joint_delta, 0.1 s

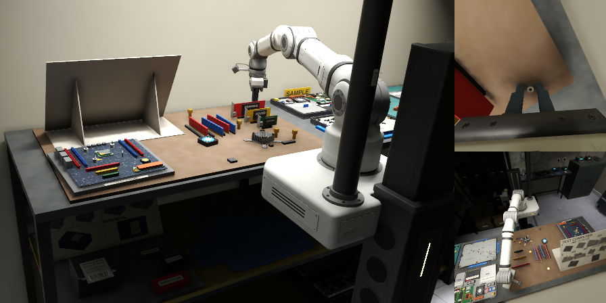R joints 15 75 36 0 69 -76, 791 -195 877, 0 -1 -100, 88 -48 0, 23. Torso joints 554. Base. Camera -696 832 1430, 78 -48 -39, -50 -86 6

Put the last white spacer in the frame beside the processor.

R500502499500499500500 B500500500
